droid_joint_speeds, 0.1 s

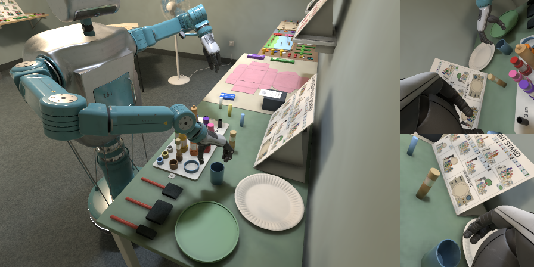R joints 104 25 -106 76 88 -40 13, 636 -74 880, 0 -1 -100, 75 66 0, 68, tips 15 5 124, 21 88 126, 4 88 125. L joints 116 73 -83 125 85 -72 15, 475 279 1051, 12 16 -98, -81 59 0, 12, tips 15 -28 124, 15 -66 125, 6 -43 74. Torso joints 236. Base. Camera 854 -592 1419, -37 71 -61, 89 45 -1

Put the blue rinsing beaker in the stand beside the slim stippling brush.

[-0.14, -0.18, 0.02, -0.26, -0.01, 0.08, -0.11, 0.29, 0.000, 0.000, 0.000, 0.000, 0.000, 0.000, 0.000, 0.000, 0.000, -0.02, 0.55, 0.19, -0.35, 0.51, -0.16, -0.31, 0.87, 0.000, 0.000, 0.000, 0.000, 0.000, 0.000, 0.000, 0.000, 0.000, 0.000, 0.000, 0.000, 0.00]
